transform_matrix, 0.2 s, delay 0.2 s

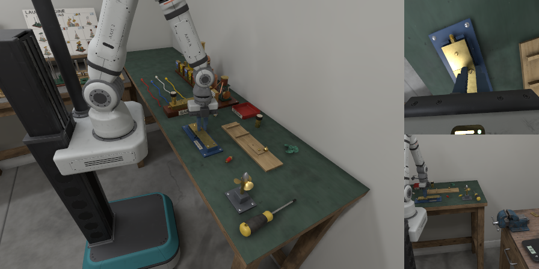R 398 -49 922, 0 0 -100, 100 -5 0, 14. Camera 199 -725 1426, 23 76 -61, 96 -26 3
matrix: 0.047 0.999 0.000 0.398 0.999 -0.047 0.000 -0.049 0.000 0.000 -1.000 0.922; gripper: 0.014

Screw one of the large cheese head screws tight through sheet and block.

matrix: -0.750 0.661 0.000 0.398 0.661 0.750 -0.001 -0.049 0.000 0.000 -1.000 0.920
